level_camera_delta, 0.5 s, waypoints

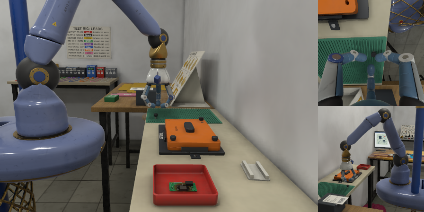R -1 197 862, 1 100 0, -85 1 53, 23, tips 0 -20 133, 17 10 133, -16 9 132. Base. Camera 1047, 0 22 98, 100 -1 0

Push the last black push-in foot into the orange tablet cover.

R493538505500496501501t500500500i499500500m500500500 B500500500
